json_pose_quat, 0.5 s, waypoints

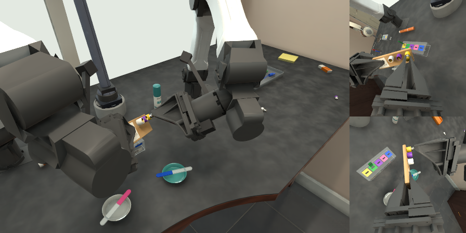R 292 -41 153, -28 64 -71, 44 75 50, 8. L 252 44 138, -45 -74 -49, -22 63 -75, 9. Camera 623 -146 447, -66 43 -61, 54 84 0
{"right": {"position": [0.292, -0.041, 0.153], "rotation": [0.213, -0.171, -0.910, -0.312], "gripper": 0.008}, "left": {"position": [0.252, 0.044, 0.138], "rotation": [0.259, -0.002, -0.864, 0.432], "gripper": 0.009}}

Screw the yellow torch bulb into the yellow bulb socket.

{"right": {"position": [0.291, -0.041, 0.154], "rotation": [0.215, -0.170, -0.909, -0.313], "gripper": 0.000}, "left": {"position": [0.252, 0.045, 0.136], "rotation": [0.000, -0.444, -0.742, 0.501], "gripper": 0.004}}
